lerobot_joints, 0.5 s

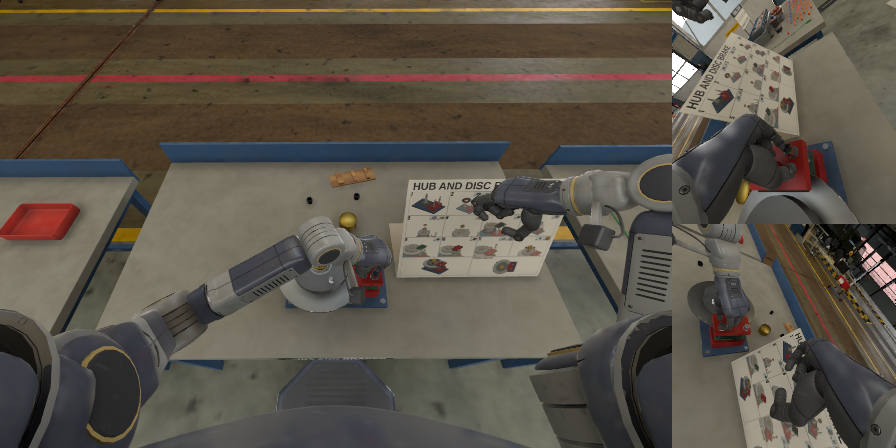R joints 82 47 -55 113 77 -101 -33, 382 -309 312, 0 0 -100, 70 71 0, 16, tips 17 25 107, 17 69 108, 6 43 74, -10 40 66, -21 39 60. L joints 25 30 -82 100 34 -66 -6, 356 -86 143, 1 0 -100, -36 93 0, 10, tips 15 -30 124, 15 -66 126, 7 -43 73, -10 -41 65, -21 -39 59. Torso joints 729. Base. Head 0 57. Camera 104 -1 756, 54 0 -84, 0 -100 0
{"right_j1.pos": 82.5, "right_j2.pos": 46.8, "right_j3.pos": -54.9, "right_j4.pos": 113.0, "right_j5.pos": 77.0, "right_j6.pos": -101.0, "right_j7.pos": -32.6, "right_grip.pos": 17, "right_thumb_x.pos": 16.9, "right_thumb_y.pos": 24.6, "right_thumb_z.pos": 106.5, "right_index_x.pos": 17.0, "right_index_y.pos": 68.7, "right_index_z.pos": 107.9, "right_middle_x.pos": 6.4, "right_middle_y.pos": 43.1, "right_middle_z.pos": 73.9, "right_ring_x.pos": -9.7, "right_ring_y.pos": 40.3, "right_ring_z.pos": 66.3, "right_little_x.pos": -21.0, "right_little_y.pos": 39.4, "right_little_z.pos": 59.8, "left_j1.pos": 24.7, "left_j2.pos": 30.0, "left_j3.pos": -82.2, "left_j4.pos": 100.2, "left_j5.pos": 33.7, "left_j6.pos": -65.5, "left_j7.pos": -5.9, "left_grip.pos": 10, "left_thumb_x.pos": 15.4, "left_thumb_y.pos": -29.8, "left_thumb_z.pos": 124.2, "left_index_x.pos": 14.6, "left_index_y.pos": -66.1, "left_index_z.pos": 126.2, "left_middle_x.pos": 6.6, "left_middle_y.pos": -43.0, "left_middle_z.pos": 73.0, "left_ring_x.pos": -9.7, "left_ring_y.pos": -40.9, "left_ring_z.pos": 64.9, "left_little_x.pos": -21.2, "left_little_y.pos": -39.2, "left_little_z.pos": 59.1, "t1.pos": 728.6, "forward.pos": 0.0, "left.pos": 0.0, "turn_left.pos": 0.0, "pan.pos": 0.1, "tilt.pos": 57.3}

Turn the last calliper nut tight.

{"right_j1.pos": 82.2, "right_j2.pos": 46.9, "right_j3.pos": -55.0, "right_j4.pos": 112.9, "right_j5.pos": 76.8, "right_j6.pos": -100.9, "right_j7.pos": -32.5, "right_grip.pos": 17, "right_thumb_x.pos": 16.9, "right_thumb_y.pos": 24.0, "right_thumb_z.pos": 106.6, "right_index_x.pos": 17.3, "right_index_y.pos": 69.0, "right_index_z.pos": 107.6, "right_middle_x.pos": 6.4, "right_middle_y.pos": 43.5, "right_middle_z.pos": 73.3, "right_ring_x.pos": -9.7, "right_ring_y.pos": 40.3, "right_ring_z.pos": 66.3, "right_little_x.pos": -21.7, "right_little_y.pos": 39.5, "right_little_z.pos": 59.3, "left_j1.pos": 19.5, "left_j2.pos": 32.5, "left_j3.pos": -78.4, "left_j4.pos": 96.3, "left_j5.pos": 35.9, "left_j6.pos": -64.5, "left_j7.pos": -5.7, "left_grip.pos": 9, "left_thumb_x.pos": 15.5, "left_thumb_y.pos": -30.4, "left_thumb_z.pos": 124.2, "left_index_x.pos": 14.7, "left_index_y.pos": -63.5, "left_index_z.pos": 125.7, "left_middle_x.pos": 5.8, "left_middle_y.pos": -44.0, "left_middle_z.pos": 74.6, "left_ring_x.pos": -10.5, "left_ring_y.pos": -40.2, "left_ring_z.pos": 65.4, "left_little_x.pos": -20.9, "left_little_y.pos": -39.3, "left_little_z.pos": 59.5, "t1.pos": 728.6, "forward.pos": 0.1, "left.pos": 0.1, "turn_left.pos": 0.0, "pan.pos": 0.1, "tilt.pos": 57.2}
